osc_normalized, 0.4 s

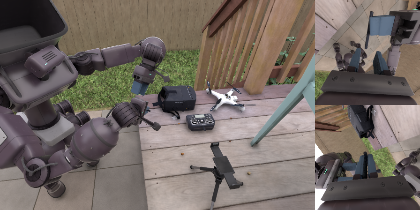R 765 157 967, -22 83 -52, 0 -53 -85, 7. L 705 195 1011, 0 -57 -82, -1 -82 57, 35. Camera 1159 -308 1483, -44 64 -63, 81 59 2

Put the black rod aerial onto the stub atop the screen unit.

[-0.005, 0.008, 0.006, 0.000, 0.000, 0.001, 0.90, -0.004, 0.011, 0.004, 0.000, 0.000, 0.001, 0.25]
